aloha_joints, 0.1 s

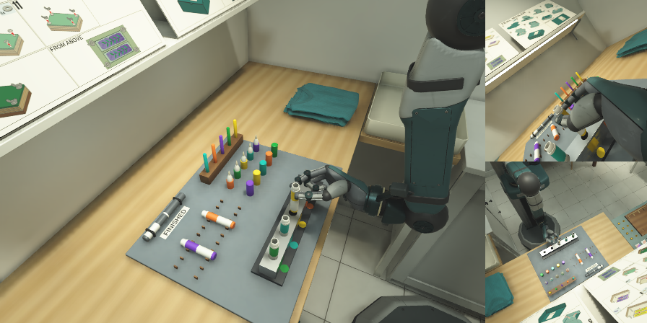R joints -3 62 135 -102 85, 537 59 927, 76 64 -13, 64 -76 0, 4, tips 16 34 124, 16 61 125, 7 44 63. Torso joints 682. Camera 434 451 1383, 38 -62 -68, -87 -49 -4
[-0.050, 1.089, 2.360, -1.778, 1.490, 0.04, 0.016, 0.034, 0.124, 0.016, 0.061, 0.125, 0.007, 0.044, 0.063, 0.682]

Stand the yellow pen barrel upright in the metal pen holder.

[-0.049, 1.101, 2.353, -1.789, 1.502, 0.00, 0.017, 0.046, 0.120, 0.017, 0.050, 0.122, 0.007, 0.044, 0.063, 0.682]
